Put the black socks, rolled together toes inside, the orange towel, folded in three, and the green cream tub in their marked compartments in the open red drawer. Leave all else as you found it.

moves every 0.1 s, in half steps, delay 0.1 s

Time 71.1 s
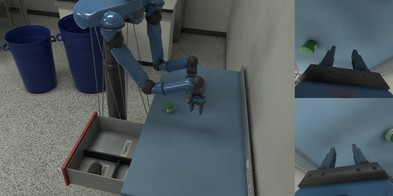C539 R580785575509600500419508558052e503753598 L579789628505596472600494497052e523770692

B484545549
B483546551
B484545551
B484544550
B485541546
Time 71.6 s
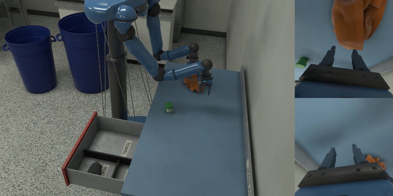C539 R601785626509600501409508541052e521753633 L590789678510596473598494516052e523770729

B487537540
B490531534
B492523526
B495515518
B498507508
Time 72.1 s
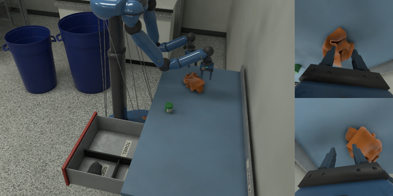C539 R610785668509600502404508528052e530753662 L591789717514596475595495531052e517770757

hold
hold
hold
hold
hold
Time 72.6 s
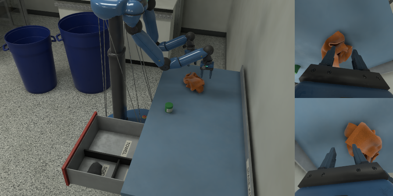C539 R611785670509600503404508526052e530753664 L591789719514596475595494532052e517770759

hold
hold
hold
hold
R494528499499504512500 L499536494505500511500
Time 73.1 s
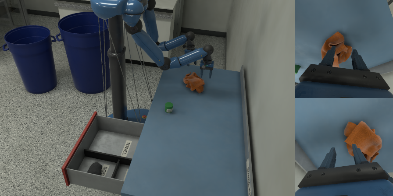C539 R611785671509600502404508526052e530753664 L591789720514596475595494532052e517770759

R490554499499506524500 L497572490510500521500
R494560501498504520500 L499574492508500517500
R498556500499502510500 L502562496505500509500
R498554500 L500556498503500506500
R496548498500502498487 L496548500502500502487
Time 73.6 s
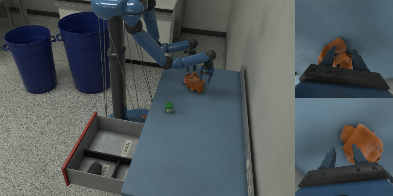C539 R610798670495600501405495529052e533751664 L591805718502598481595504532052e519769758

R492526501499502494500 L492526499502500496500
R488506503497500492474 L487504495501500492474
R485498506497498490500 L485496496503500492500
R487498506497500490472 L487498495503500492465
R488498503497500492500 L489498495503500492500
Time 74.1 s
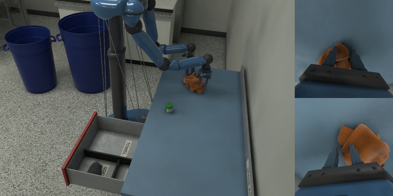C539 R607804671500600500405500530030e528755665 L589811717505598483595500532036e515770759

R488498503499500494492 L490500497501500494490
R490500503500500496500 L490500497502500496492
R490502503498500496495 L490498497502500496494
R492500503 L492500497
R494500501500500498500 L494500499500500498500
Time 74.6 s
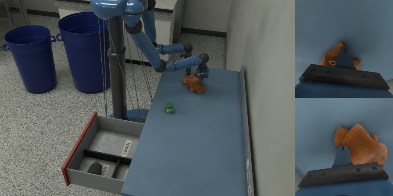C539 R604804672506600498405506530003e522758665 L586811716511598485595494532004e510771760

hold
hold
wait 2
L500500500
R498498502
hold
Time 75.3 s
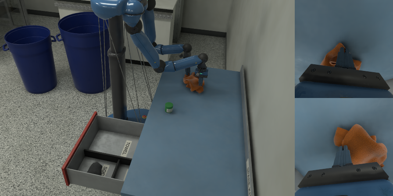C539 R604804672507600498405507530003e521759665 L585811716512598485595494532004e509771761

R500500502
hold
hold
R494470487501508492500 L526462497503506492500
R491440473502514484500 L552426496506510485500
R488430467502516482500 L558414496506510485500
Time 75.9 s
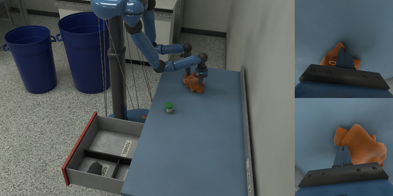C539 R603801671509600498406509532003e520760665 L588808716514598486595491530004e511771760

R490430467500518482500 L558416496506510485500
R492430467500518480500 L558414496506510483500
R495430470500516480500 L558414496504510483500
R501428472498512482500 L558414496504510483500
R509424473498508482500 L558414496504510481500
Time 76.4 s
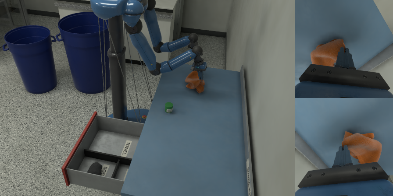C539 R601781662528596496416526547003e514763662 L604784714528595489595475520003e526767752

R519420476496506480500 L556412496504508479500
R528418477494502481500 L554412494504508479500
R536414478492498481500 L554410494504508479500
R542412481492496479500 L554410494502508478500
R547410485490496479500 L554410494502508478500
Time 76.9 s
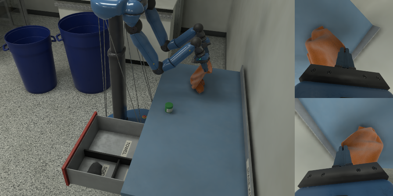C539 R607759655544589491423543548003e521759661 L620759713544589489590457511003e540760746

R549408485490494481500 L552408494502506478500
R551408484490492481500 L552408494500506478500
R551408484490494479500 L552408494500506478500
R547408485491496477500 L549408493499506476500
R545408485493498477500 L547410493497504474500
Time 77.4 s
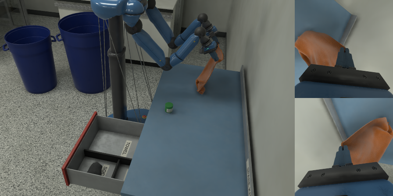C539 R621733651561578486431561539003e535750660 L635733711561578486579439505003e553750740

R543410487495500474500 L544412493493500475500
R541412489499502470500 L542410493489496475500
R539414490500506468500 L540412494485494473500
R537414490502508468500 L537414492483492472500
R537412490506508467500 L538414494481492472500
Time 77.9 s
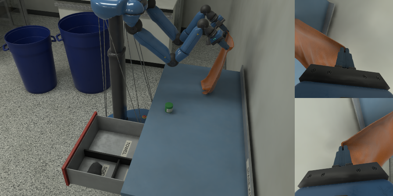C539 R633709647578560482449578537003e544741659 L647708709578560481562423511003e562741737

R533420490507508469500 L534420494481492474500
R519452494502506480500 L520450498488494483500
R506484499
R498496500500500498500 L500498500500500498500
L498498500
